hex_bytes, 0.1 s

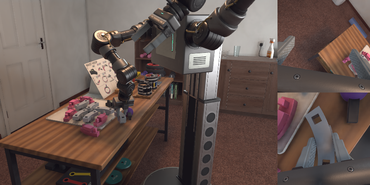R -102 528 1217, -16 92 36, 91 0 42, 33. L 8 75 740, -74 66 -11, -33 -21 92, 110. Base. Camera 597, 0 31 95, 100 0 0

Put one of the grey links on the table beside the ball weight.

7E7802828800800800FDF800800800800800800000800800800
